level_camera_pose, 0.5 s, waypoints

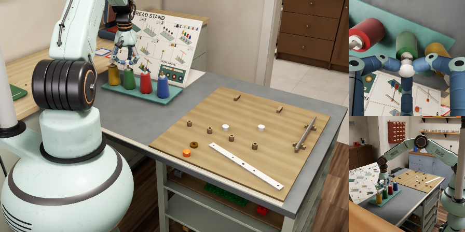R -210 577 1353, -1 100 0, -78 -1 62, 18, tips 0 -18 131, 15 9 131, -14 8 131. Base. Camera 707, -1 53 85, 100 2 0
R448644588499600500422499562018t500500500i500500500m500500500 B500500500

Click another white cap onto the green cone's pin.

R448647588499600500422499562004t500512492i481489485m517490486
